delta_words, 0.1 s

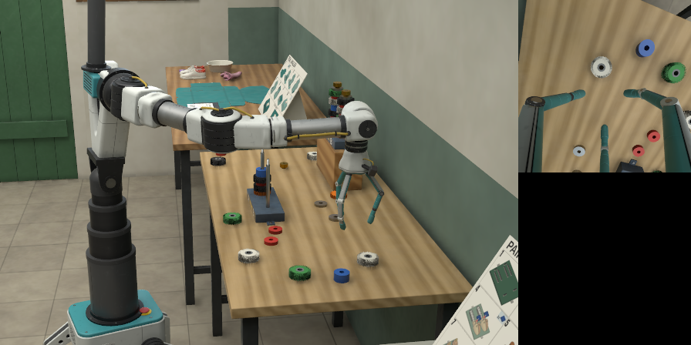R 254 816 1855, -1 100 1, -100 -1 5, 86, tips 0 -49 199, 43 24 199, -43 25 200. Base. Camera 917, 0 34 94, 100 0 0

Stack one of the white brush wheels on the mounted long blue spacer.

R right 32 down 30 near 51 tipright 1 open 1t500501500i501500500m500500500 B500500500
